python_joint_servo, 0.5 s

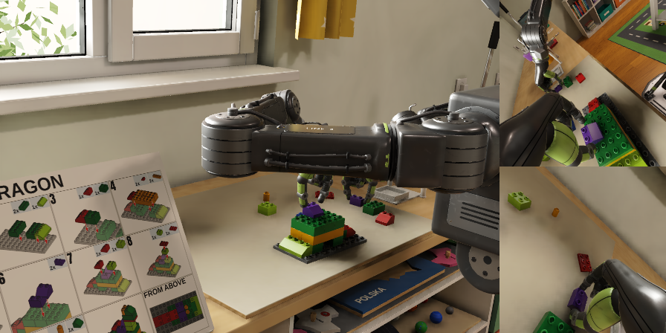R joints 87 58 -104 113 47 -56 66, 500 -232 29, -1 -1 -100, 100 9 -1, 20, tips 15 22 124, 15 71 126, 7 44 74, -10 40 66, -21 39 59. L joints 87 42 -88 107 107 -59 -33, 411 60 111, 0 2 -100, 5 100 2, 22, tips 15 -21 125, 15 -72 126, 6 -44 63, -10 -42 56, -22 -41 51. Torso joints 301. Base. Camera -398 1085 558, 67 -69 -28, -70 -71 6
right.servo_j([1.514, 1.016, -1.818, 1.973, 0.824, -0.972, 1.150])
right.gripper.move(0.020)
right.move_thumb(0.015, 0.022, 0.124)
right.move_index(0.015, 0.071, 0.126)
right.move_middle(0.007, 0.044, 0.074)
right.move_ring(-0.010, 0.040, 0.066)
right.move_little(-0.021, 0.039, 0.059)
left.servo_j([1.521, 0.735, -1.541, 1.874, 1.859, -1.032, -0.574])
left.gripper.move(0.022)
left.move_thumb(0.015, -0.021, 0.125)
left.move_index(0.015, -0.072, 0.126)
left.move_middle(0.006, -0.044, 0.063)
left.move_ring(-0.010, -0.042, 0.056)
left.move_little(-0.022, -0.041, 0.051)
torso.move(0.301)
base.move(0.000, 0.000, 0.000)

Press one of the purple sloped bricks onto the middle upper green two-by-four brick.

right.move_thumb(0.016, 0.022, 0.125)
right.move_ring(-0.010, 0.040, 0.065)
right.move_little(-0.021, 0.039, 0.060)
left.servo_j([1.601, 0.727, -1.572, 1.886, 1.809, -1.160, -0.500])
left.gripper.move(0.029)
left.move_thumb(0.015, -0.016, 0.125)
left.move_index(0.015, -0.077, 0.126)
left.move_middle(0.006, -0.044, 0.074)
left.move_ring(-0.009, -0.040, 0.063)
left.move_little(-0.021, -0.039, 0.057)
